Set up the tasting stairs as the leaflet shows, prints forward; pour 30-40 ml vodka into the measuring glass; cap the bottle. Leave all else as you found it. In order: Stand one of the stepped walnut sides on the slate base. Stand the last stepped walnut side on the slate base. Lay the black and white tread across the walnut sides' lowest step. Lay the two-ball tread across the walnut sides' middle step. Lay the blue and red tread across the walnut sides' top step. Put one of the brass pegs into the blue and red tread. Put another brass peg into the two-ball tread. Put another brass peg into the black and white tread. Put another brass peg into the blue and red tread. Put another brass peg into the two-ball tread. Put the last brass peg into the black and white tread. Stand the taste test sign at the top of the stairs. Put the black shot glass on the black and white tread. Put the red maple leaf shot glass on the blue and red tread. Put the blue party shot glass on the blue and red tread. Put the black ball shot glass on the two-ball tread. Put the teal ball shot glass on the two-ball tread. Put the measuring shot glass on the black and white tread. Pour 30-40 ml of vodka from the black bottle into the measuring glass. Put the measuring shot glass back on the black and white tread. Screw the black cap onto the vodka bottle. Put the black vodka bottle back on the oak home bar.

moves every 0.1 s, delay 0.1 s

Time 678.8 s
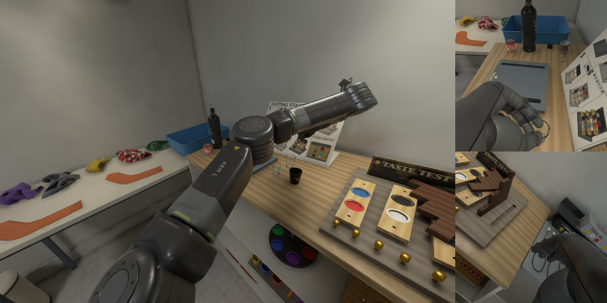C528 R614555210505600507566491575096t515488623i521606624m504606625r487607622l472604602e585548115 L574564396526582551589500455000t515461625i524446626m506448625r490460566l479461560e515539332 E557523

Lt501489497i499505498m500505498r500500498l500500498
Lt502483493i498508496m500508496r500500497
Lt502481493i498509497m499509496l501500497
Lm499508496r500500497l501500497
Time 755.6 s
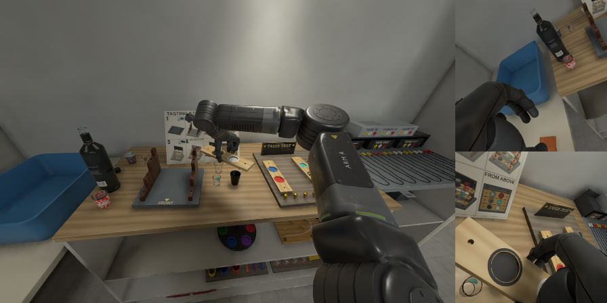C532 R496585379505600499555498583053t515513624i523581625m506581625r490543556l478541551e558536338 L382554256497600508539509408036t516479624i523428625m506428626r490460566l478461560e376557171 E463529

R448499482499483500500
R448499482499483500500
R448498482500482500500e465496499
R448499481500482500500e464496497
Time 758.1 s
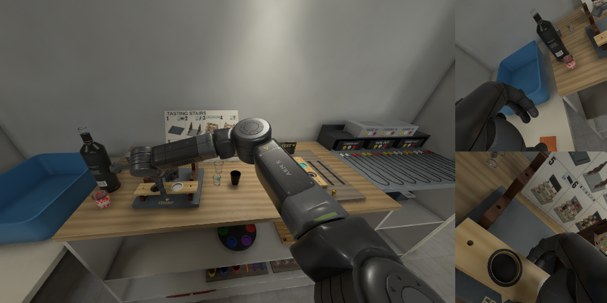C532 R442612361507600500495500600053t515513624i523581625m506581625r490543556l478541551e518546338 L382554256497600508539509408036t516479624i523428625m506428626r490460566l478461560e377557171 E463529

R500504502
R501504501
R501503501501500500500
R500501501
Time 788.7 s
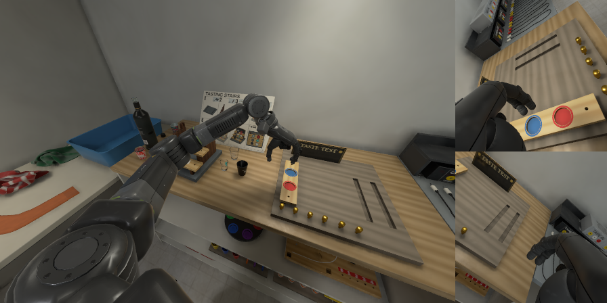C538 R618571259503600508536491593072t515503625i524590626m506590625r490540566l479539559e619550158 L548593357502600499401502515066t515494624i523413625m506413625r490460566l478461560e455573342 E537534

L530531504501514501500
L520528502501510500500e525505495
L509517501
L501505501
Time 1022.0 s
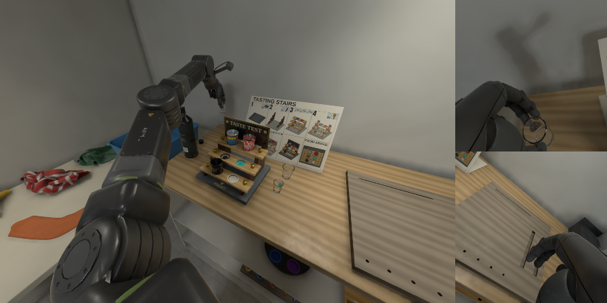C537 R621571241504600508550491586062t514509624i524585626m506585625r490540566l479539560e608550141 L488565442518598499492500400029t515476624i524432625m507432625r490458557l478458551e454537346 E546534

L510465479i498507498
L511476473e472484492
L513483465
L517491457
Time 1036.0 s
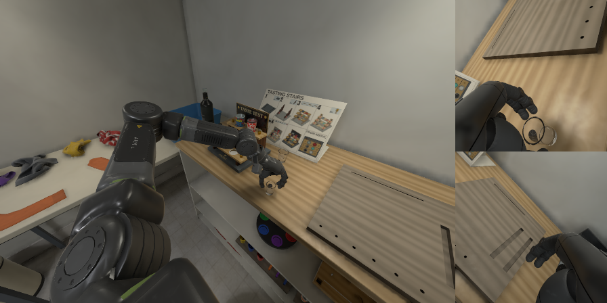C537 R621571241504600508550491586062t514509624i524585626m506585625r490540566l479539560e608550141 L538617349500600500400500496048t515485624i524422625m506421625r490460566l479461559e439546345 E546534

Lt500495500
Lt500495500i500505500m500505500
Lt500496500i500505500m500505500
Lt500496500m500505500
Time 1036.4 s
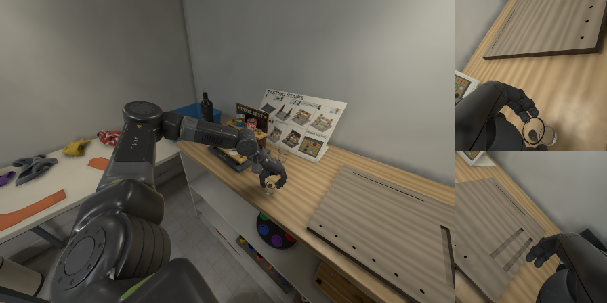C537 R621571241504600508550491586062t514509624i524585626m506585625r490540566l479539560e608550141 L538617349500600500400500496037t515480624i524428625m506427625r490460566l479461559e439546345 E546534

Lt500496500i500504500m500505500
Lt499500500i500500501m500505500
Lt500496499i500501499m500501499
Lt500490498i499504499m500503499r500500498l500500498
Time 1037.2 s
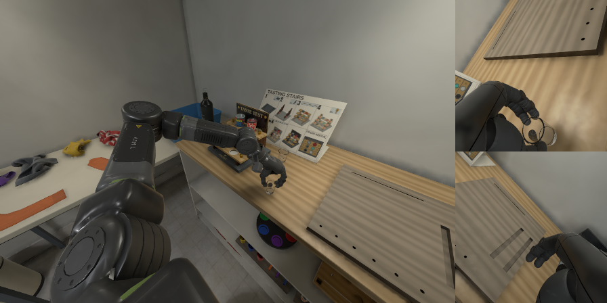C537 R621571241504600508550491586062t514509624i524585626m506585625r490540566l479539560e608550141 L538615349500600500400500495031t516476624i523430625m506431625r490460563l479461557e439546345 E546534

L492467516500489500500l500500498
L488463526500483500500t500492498r500500497l500500498e485490493
L484461532500479500500
L483462536500476500500t500491498i499505499r500500497l500499498
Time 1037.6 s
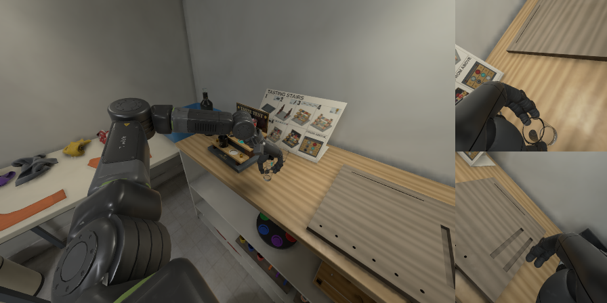C537 R621571241504600508550491586062t514509624i524585626m506585625r490540566l479539560e608550141 L534601357500600500403500477030t516476624i524431625m506431625r490460560l479460554e434543343 E546534

L483466536500474500500t500489498m500505498r500499497l500499498
L483472536500472500500t500488498i499506499m500506498
L484478534500471500500t501487497l500499498
L485485532501471501500t501486497i499508498m500507497r499499499e502492499
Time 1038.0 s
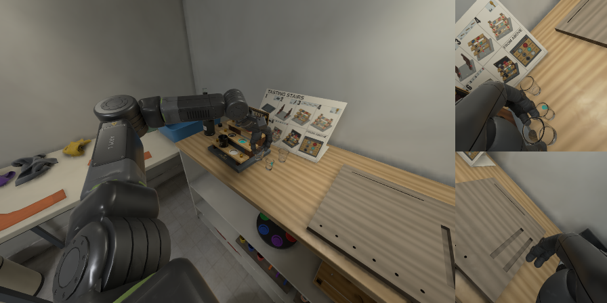C537 R621570241504600508550491586062t514509624i524585626m506585625r490540566l479539560e608550141 L526588372500600499418500443030t515476624i524431625m506431625r491459557l479459552e430541341 E546534

L486490530501472501500e505491500
L487494528500471500500r499498499e507496502
L487497527500471500500e510500504
L487499527500471501500e512497504
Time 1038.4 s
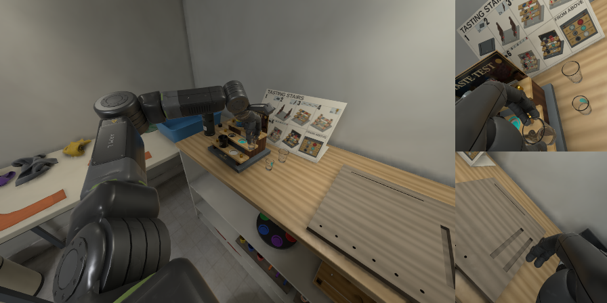C537 R622571241504600508550491586062t514509624i524585626m506585625r490540566l479539560e608550142 L521585384501600499449500414030t516476624i524431625m506432625r490458556l478458551e431538341 E546534

L487500527501471501500e515494504
L488500527501472501500e515492503
L487500528500472500500e518493504
L486499530500471500500e520493504
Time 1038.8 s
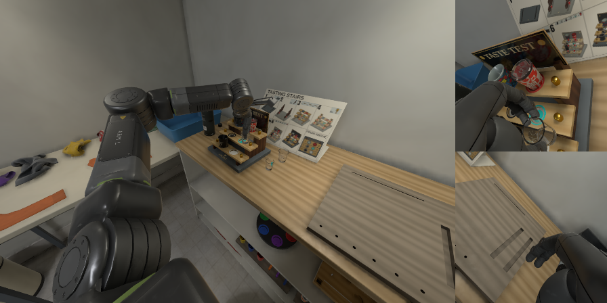C537 R621571241504600508550491586062t514509624i524585626m506585625r490540566l479539560e608550141 L515585396500600500488500401030t516476624i524431625m506432625r490457556l478458551e436537342 E546534

L484500531500471500500e523495505
L484500533500472501500e526496505
L483501536500471501500e530498505
L481501540501471500500e533500505
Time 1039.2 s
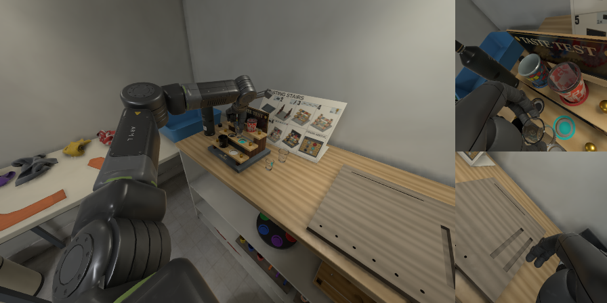C537 R621571241504600508550491586062t514509624i524585626m506585625r490540566l479539560e608550141 L509585407500600499524499403030t516476624i524431625m506432625r490457556l478458551e446534344 E546534

L481503540501472500500e538503505
L484508534501477501500
L488513523501484501500
L493510511501492500500
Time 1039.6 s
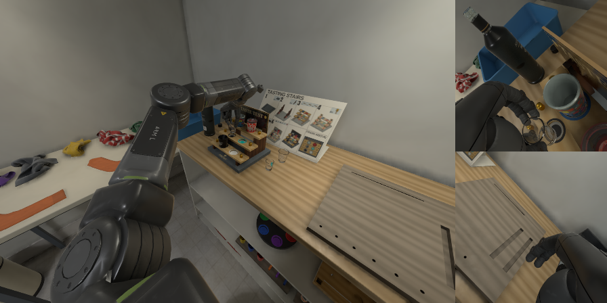C537 R621571241504600508550491586062t514509624i524585626m506585625r490540566l479539560e608550141 L501588424500600500562500421030t516476624i524431625m506432625r490457556l478458551e460536346 E546534

L497503503
hold
hold
hold
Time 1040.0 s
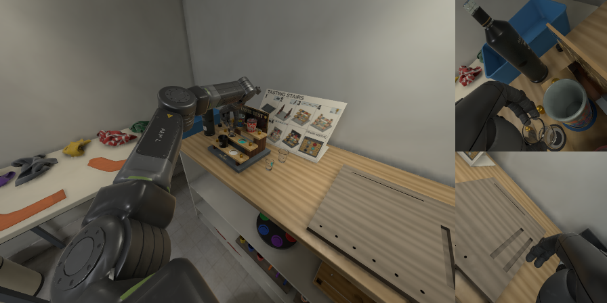C537 R621571241504600508550491586062t514509624i524585626m506585625r490540566l479539560e608550141 L500590426500600500565500424030t516476624i524431625m506432625r490457556l478458551e464538347 E546534

hold
L501503500
L501506500
L501507500
L500505500
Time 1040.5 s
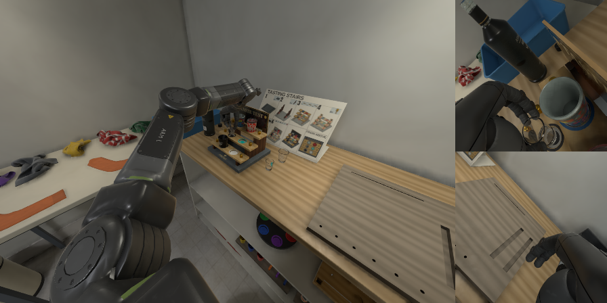C537 R621571241504600508550491586062t514509624i524585626m506585625r490540566l479539560e608550141 L500592426500600500565500424030t516476624i524431625m506432625r490457556l478458551e464539347 E546534

L500504500
L500504499
L500503499
L499502499
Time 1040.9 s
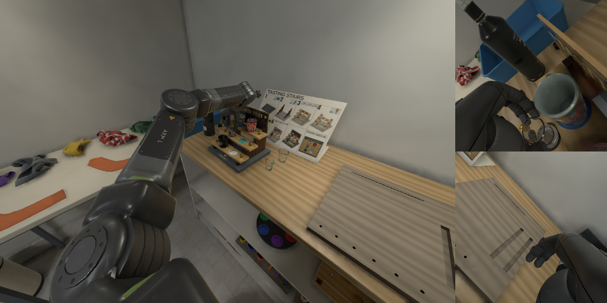C537 R621571241504600508550491586062t514509624i524585626m506585625r490540566l479539560e608550141 L500594426500600500565500424030t516476624i524431625m506432625r490457556l478458551e464540347 E546534

L499501499
Le497506501
hold
L499500500
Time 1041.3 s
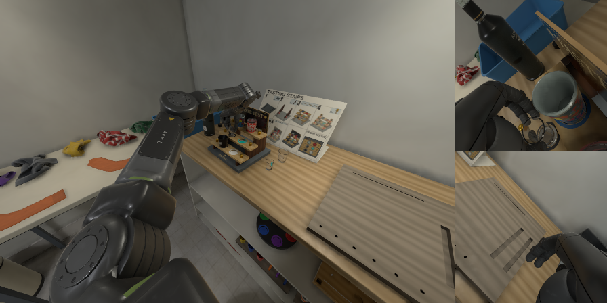C537 R621571241504600508550491586062t514509624i524585626m506585625r490540566l479539560e608550141 L500595426500600500565500424030t516476624i524431625m506432625r490457556l478458551e464541348 E546534

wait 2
Lt500489498i499505499m500505499
Lt500496500i500502500m500502500
Lt500501500i500499500m500499500
Lt500501500i500499500m500499500
Lt500502500i500498500m500498500
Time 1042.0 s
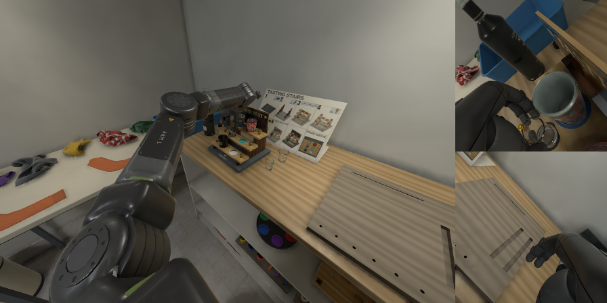C537 R621571241504600508550491586062t514509624i524585626m506585625r490540566l479539560e608550141 L500595427500600500565500424032t515478625i524430625m506431625r490457556l478458551e464542348 E546534

Lt500502500i500498500m500498500
Lt500505500i500494500m500494500r500501501l500501501
Lt500506500i500493500m500492500r500501502
Lr500502506l500501504
Li500497500r500501504l500501504
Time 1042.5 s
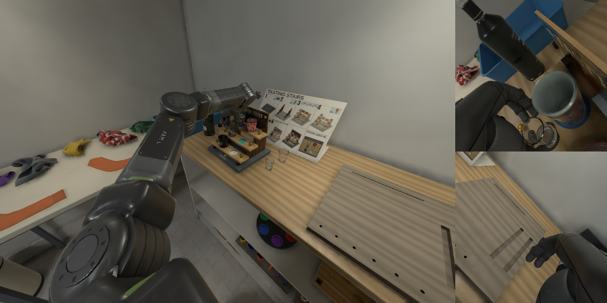C537 R621571241504600508550491586062t514509624i524585626m506585625r490540566l479539560e608550141 L500595427500600500565500424042t515482624i524425625m506425625r490458557l478459551e464542348 E546534

Ll501501506
Lr500502503l501501504
Lr500502503l501501504
Lr500501503l500500502
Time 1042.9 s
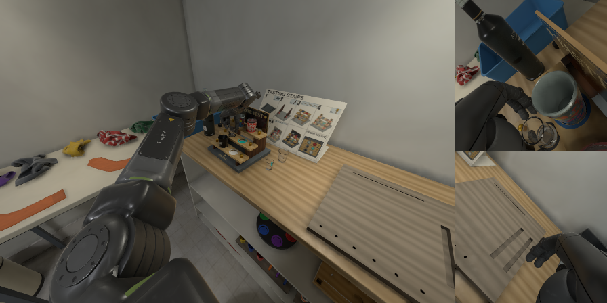C537 R621571241504600508550491586062t514509624i524585626m506585625r490540566l479539560e608550141 L500595427500600500565500424048t515485624i524422625m506422625r490460561l478460557e464542348 E546534

L499498499
L499495499r500499502
L499490499
L500479499
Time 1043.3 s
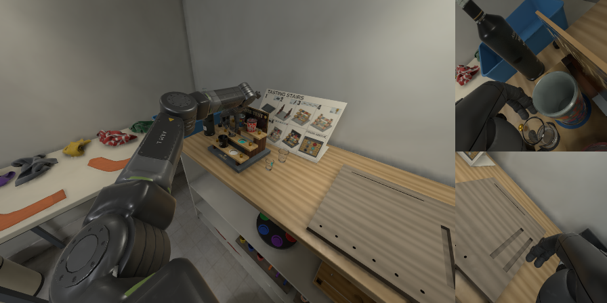C537 R621571241504600508550491586062t514509624i524585626m506585625r490540566l479539560e608550141 L500595427500600500565500424048t515485624i524422625m506422625r490461564l478461559e464542348 E546534

L501469499500501500500
L502460496500507500500
L505456493500515500500
L507465491500522500500e479485495
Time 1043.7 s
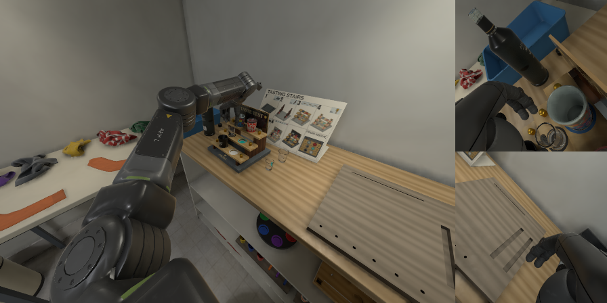C537 R621571241504600508550491586062t514509624i524585626m506585625r490540566l479539560e608550141 L501583426500600500562500422048t515485624i524422625m506422625r490460566l478461559e463537347 E546534

L509480490500527500500e474490495
L510492489500530500500
L511496488500531500500
L511498488500530500500
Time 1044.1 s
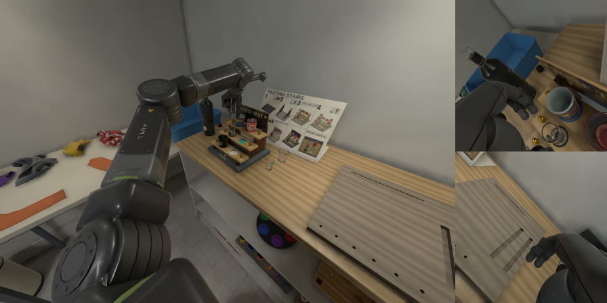C537 R621571241504600508550491586062t514509624i524585626m506585625r490540566l479539560e608550141 L505574422500600500530500404048t515485624i524422625m506422625r490460566l478461559e454533345 E546534

L511499489500530499500
L511499489500530499500
L510500488500530500500
L511500488500530500500e488504498
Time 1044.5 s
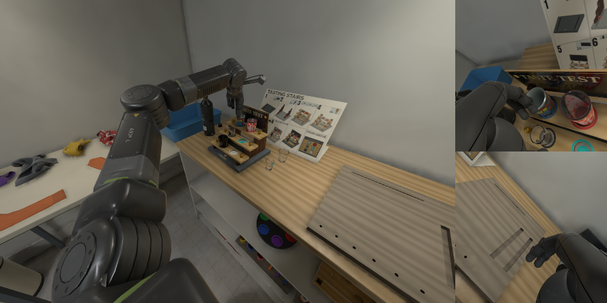C537 R621571241504600508550491586062t514509624i524585626m506585625r490540566l479539560e608550141 L510573418500600500486500401048t515485624i524422625m506422625r490460566l478461559e445536344 E546534

L511499489500530500500
L511498489500530500500
L511499489499530500500
L511499488500530500500
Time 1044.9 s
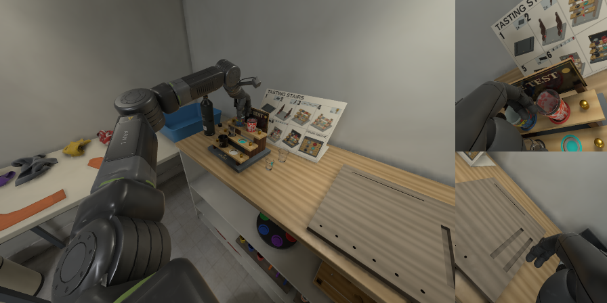C537 R621571241504600508550491586062t514509624i524585626m506585625r490540566l479539560e608550141 L514573413500600500446500416048t515485624i524422625m506422625r490460566l478461559e441538344 E546534

L511499488500530499500
L510499489500530499500
L511499489500531500500
L511500488500530500500e517499504
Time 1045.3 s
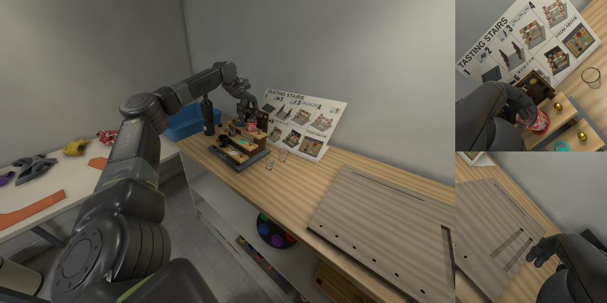C537 R621570241504600508550491586062t514509624i524585626m506585625r490540566l479539560e608550141 L519573409500600500415500447048t515485624i524422625m506422625r490460566l478461559e443541345 E546534

L512500488500530500500
L511498489501530500500
L511499489500530500500
L511501488500530500500
